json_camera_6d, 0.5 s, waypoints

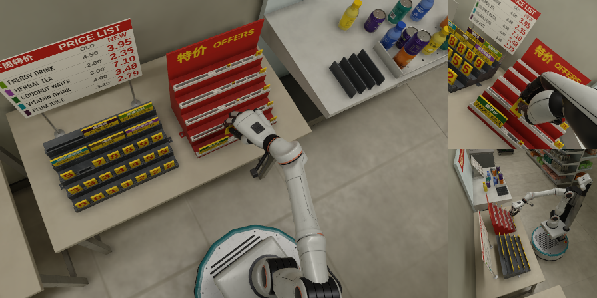R 36 -64 1325, -32 4 95, -54 -83 -15, 0, tips 26 76 169, 30 98 181, 5 90 183, -13 47 95, -28 47 89. Base. Camera 1353, 9 -36 -93
{"arm": {"position": [0.036, -0.064, 1.325], "rotation": [-0.780, 0.554, -0.289, -0.537, -0.831, -0.146], "gripper": 0.000, "thumb": [0.026, 0.076, 0.169], "index": [0.030, 0.098, 0.181], "middle": [0.005, 0.090, 0.183], "ring": [-0.013, 0.047, 0.095], "little": [-0.028, 0.047, 0.089]}, "base": [0.000, 0.000, 0.000]}

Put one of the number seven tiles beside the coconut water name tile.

{"arm": {"position": [0.082, -0.061, 1.388], "rotation": [-0.778, 0.560, -0.285, -0.546, -0.827, -0.134], "gripper": 0.000, "thumb": [0.025, 0.086, 0.164], "index": [0.030, 0.092, 0.180], "middle": [0.005, 0.084, 0.181], "ring": [-0.013, 0.046, 0.095], "little": [-0.027, 0.048, 0.089]}, "base": [0.000, 0.000, 0.000]}
